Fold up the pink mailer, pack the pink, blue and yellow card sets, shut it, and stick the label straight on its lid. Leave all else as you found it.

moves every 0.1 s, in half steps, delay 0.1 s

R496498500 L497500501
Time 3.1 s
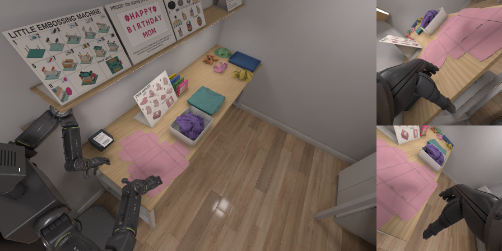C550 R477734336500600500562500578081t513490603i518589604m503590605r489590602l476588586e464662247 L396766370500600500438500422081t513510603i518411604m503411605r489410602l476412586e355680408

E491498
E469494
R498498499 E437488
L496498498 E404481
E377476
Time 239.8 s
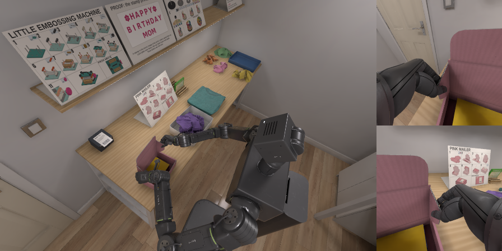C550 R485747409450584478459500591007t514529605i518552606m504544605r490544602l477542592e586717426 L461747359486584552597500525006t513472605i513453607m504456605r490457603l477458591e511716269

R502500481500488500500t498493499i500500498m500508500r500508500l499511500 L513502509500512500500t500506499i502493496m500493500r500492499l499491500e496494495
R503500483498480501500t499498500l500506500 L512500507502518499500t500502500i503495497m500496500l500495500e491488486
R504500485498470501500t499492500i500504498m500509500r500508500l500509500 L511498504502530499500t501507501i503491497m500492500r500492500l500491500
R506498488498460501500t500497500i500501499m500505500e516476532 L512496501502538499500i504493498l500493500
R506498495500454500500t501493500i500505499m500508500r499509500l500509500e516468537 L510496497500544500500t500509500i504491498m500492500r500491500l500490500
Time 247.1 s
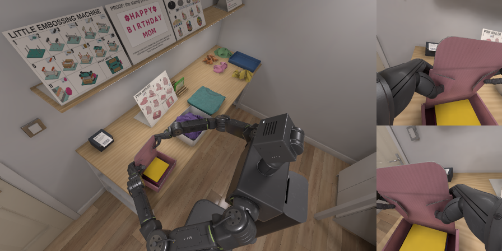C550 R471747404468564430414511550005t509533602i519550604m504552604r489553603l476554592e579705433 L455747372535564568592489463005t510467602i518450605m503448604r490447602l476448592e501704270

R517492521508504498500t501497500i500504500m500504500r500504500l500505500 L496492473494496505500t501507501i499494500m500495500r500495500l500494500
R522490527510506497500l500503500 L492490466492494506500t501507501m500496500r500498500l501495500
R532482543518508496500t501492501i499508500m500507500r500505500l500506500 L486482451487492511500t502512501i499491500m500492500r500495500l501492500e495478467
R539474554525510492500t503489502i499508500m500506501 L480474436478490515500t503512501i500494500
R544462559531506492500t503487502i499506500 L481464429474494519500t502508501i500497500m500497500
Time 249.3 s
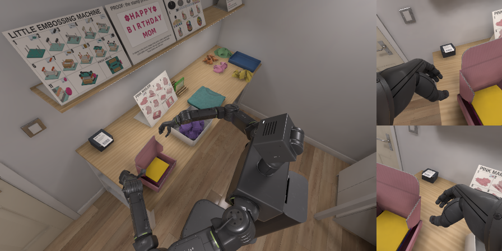C550 R485734422477589459413500549030t513518604i518560605m504560605r489561603l477563592e590693445 L450734349518588543593500463030t513482605i517439605m503439606r490439602l477437592e499691254

R564522480497484499500t500507499i500498500m500498500 L518426529494506512500
R585532474496478497500t500502500i500499500l500499500 L523398544492508515500
R588536471495476498500t500504499i500498500l500499500 L527398551490510516500
R574542464494478496500t501511497i499494499m500496499e544496508 L523418567488510512500e470468563
R553550457494480496500t500501500i499500500m500499500e523504502 L521442581486508509500e469472584
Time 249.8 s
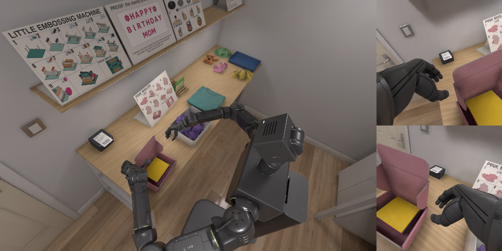C550 R497738418482588456408502540024t513522604i518559605m504559605r489558603l477561592e600692447 L453720356513591539591505459031t513482605i517439605m503439606r490439602l477437592e496687258

R531558449496484495500t500505499i500498499m500498499 L516468599485506505500
R519566447496486495500t499493502i500502501m500501501 L517484609483506506500
R512566443496488497500m500501500 L517492614485506505500
R510566446496488497500i500501501 L519496609485504505500
R504560462 L515502577488504503500
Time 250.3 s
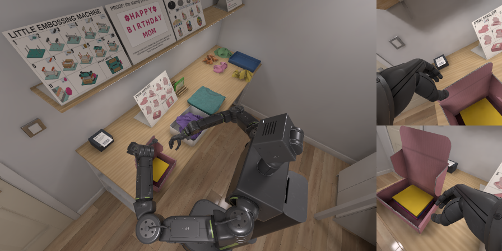C550 R505751408491587451404506528022t512523604i517557605m504557605r489558603l477560591e602696446 L456713376510596527588504453031t513482605i517439605m503439606r490439602l477437592e490683280

R497556479 L512508543
R490552494500498500500 L507514514
R488548499 L503518501
R491532500
hold
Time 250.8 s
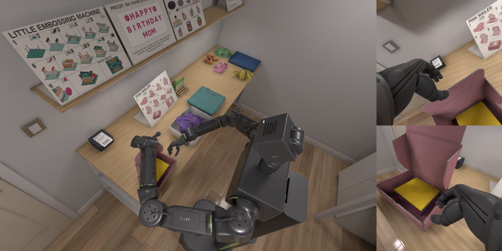C550 R504764403493586450403507524024t512521605i517557606m504558605r489558603l477560591e598702442 L458715387509597522587502451031t513482605i517439605m503439606r490439602l477437592e491683292

hold
hold
R504498498
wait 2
L500500496
hold
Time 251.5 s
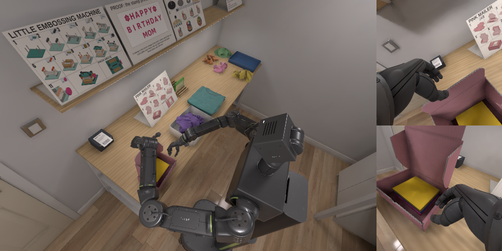C550 R503766404493586450403507524024t512521605i517557606m504558605r489558603l477560591e597703441 L458716387509597522587503451031t513482605i517439605m503439606r490439602l477437592e491683291

hold
hold
R500514496502500499500 L505522493497500495500
R499528494 L509546491496502491500e504512503
R502536495 L507552492496502491500
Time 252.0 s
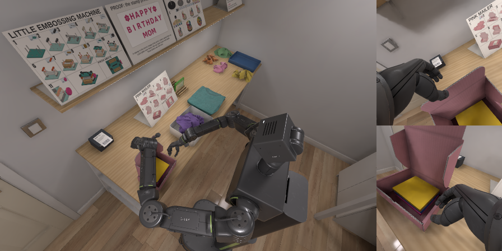C550 R503766404493586450403507524024t512521605i517557606m504558605r489558603l477560591e597703441 L458717386510597522587502451031t513482605i517439605m503439606r490439602l477437592e491684291

R501532497 L505538496
R503522496 L503520496
hold
Ri500503501
Lt500497500i500501501m500503500r500502500l500503500
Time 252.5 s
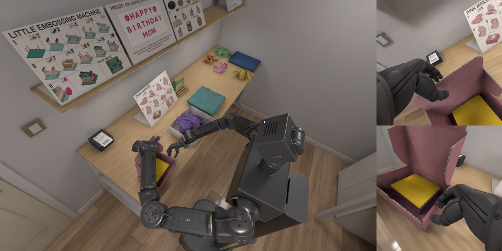C550 R503771403492586450403505524023t512521605i518556605m504558605r489558603l477560591e596705440 L460724385514597520587498451031t513482605i517439605m503439606r490439602l477437592e492686291

Ri499503501 L500500500t500495500i500504501m500506500r500504500l500505500
Lt500495500r500504500l500505500
Ri498504501 Lt500495500i500507500m500506500r500504500l500505500
Lt500495500i500507500m500506500r500504500l500505500
Lt500496500i500507500m500506500r500504500l500505500
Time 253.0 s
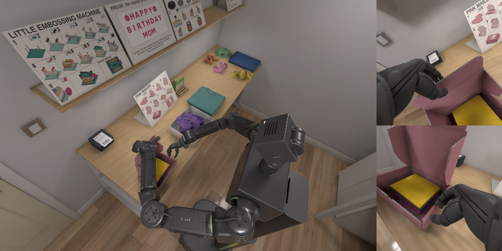C550 R503771403492586450403505525023t512521605i518556605m504558605r489558603l477560591e596705440 L460724386514597520587498451018t513476605i517445606m503446606r490444602l477444592e492686291

Ri498505501 Lt500495500i500507500m500506500r500504500l500505500
Lt500495500i500507500m500506500r500504500l500505500
Lt500495500i500508500m500506500r500504500l500505500
Ri498505502 Lt500495500m500505499r500504500l500505500
Ri498506502 Lt500494500r500504500l500505500
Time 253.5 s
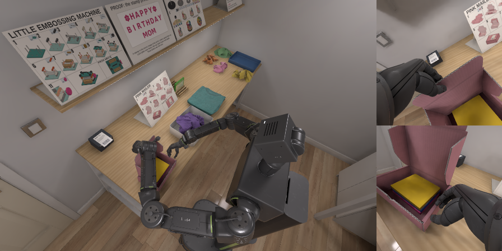C550 R503771403492586450403505524024t512521605i518556604m504558605r489558603l477560591e596705440 L460724385514597520587498451002t513470605i517455606m503456606r490450602l477452592e492686291

Lt501488495i500507497m500503498r500508500l500508500
R505516497 Lt503476489i499513495m500506497r500510500
Lt504468481i498518491m501508495
Ri499507502 Lt504469483r501506498
Lt504467482i497519491m501509496l501502499
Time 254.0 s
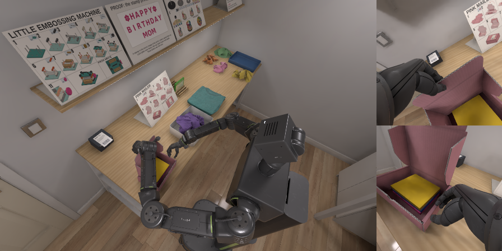C550 R503770403492586450403505524024t512521605i517556605m504558605r489558603l477560591e596705440 L460724385514597520587498451000t513468605i519458606m503458605r489459603l476460592e492686291

Ri499508502 Lt504468482r501506497
Lr501505497
Ri498509502
L499498503
hold
Ri499510501
hold
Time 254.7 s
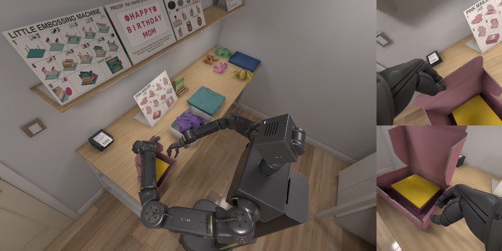C550 R503770403492586450403505524024t512521605i517556606m504558605r489558603l477560591e596705440 L460724386514597520587498450000t513468605i517458605m504459605r490459602l476460592e492686292

hold
L504500498507498514500
Ri498510502 L509500496514496529500
Ri498511502 L514502491520494537500
L516502492522492541500
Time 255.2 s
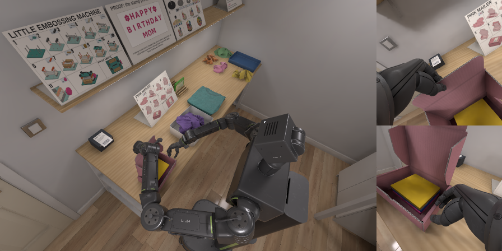C550 R503770403492586450403505524024t512521605i518556605m504558605r489558603l477560591e596705440 L460724386507597523587506451000t513468605i517458605m504459605r490459602l476460592e492687289

L516502492522492541500
L515504495523494542500
L515506495523494542500i498517492m500507496l503503499
Ri498511501 L519506493523494542500e523546478
L521508492523496542500
